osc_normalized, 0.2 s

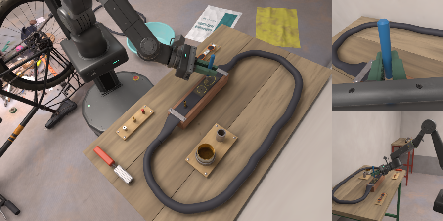R 652 252 918, 67 66 -34, 70 -72 -2, 12. Camera 995 -109 1462, -48 23 -84, 57 82 -11

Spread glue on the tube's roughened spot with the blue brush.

[0.047, -0.183, -0.003, -0.007, 0.005, 0.001, 1.00]
